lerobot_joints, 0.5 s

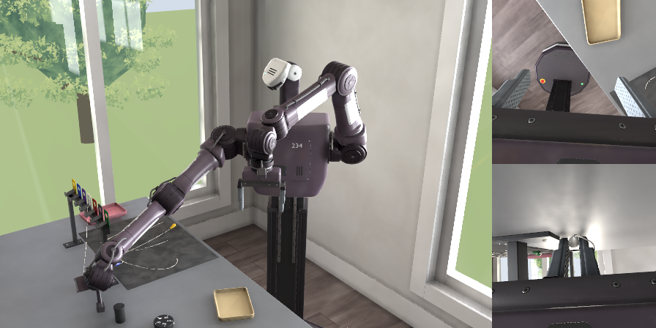R joints 54 35 -25 20 -23 -105 -37, 450 -634 13, -68 -48 -56, 58 -81 0, 13. L joints 159 -10 -137 93 -16 65 -152, 439 -67 315, 0 0 -100, 0 -100 0, 110. Torso joints 738. Camera 1940 54 1049, -92 -10 -37, -11 99 0
{"right_j1.pos": 54.1, "right_j2.pos": 35.5, "right_j3.pos": -25.4, "right_j4.pos": 20.0, "right_j5.pos": -23.3, "right_j6.pos": -105.2, "right_j7.pos": -37.1, "right_grip.pos": 12, "left_j1.pos": 159.5, "left_j2.pos": -9.9, "left_j3.pos": -137.4, "left_j4.pos": 92.7, "left_j5.pos": -16.2, "left_j6.pos": 64.6, "left_j7.pos": -151.7, "left_grip.pos": 100, "t1.pos": 738.4}

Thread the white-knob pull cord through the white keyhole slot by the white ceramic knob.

{"right_j1.pos": 54.2, "right_j2.pos": 35.3, "right_j3.pos": -25.6, "right_j4.pos": 19.4, "right_j5.pos": -23.5, "right_j6.pos": -104.8, "right_j7.pos": -36.8, "right_grip.pos": 9, "left_j1.pos": 159.4, "left_j2.pos": -9.9, "left_j3.pos": -137.4, "left_j4.pos": 93.1, "left_j5.pos": -16.1, "left_j6.pos": 64.1, "left_j7.pos": -151.5, "left_grip.pos": 100, "t1.pos": 750.5}
